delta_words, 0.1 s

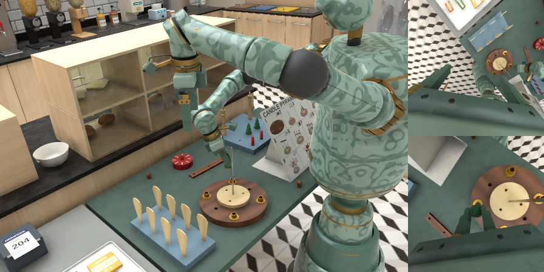R 38 727 1126, 39 92 2, 7 -1 -100, 24. L -60 373 799, 0 100 0, 9 0 100, 110. Base. Camera 853, -3 48 88, 100 7 0

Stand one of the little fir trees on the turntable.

R left 12 down 12 near 49 tipaway 1 cw 9 tipright 1 close 24 L right 0 B500500500
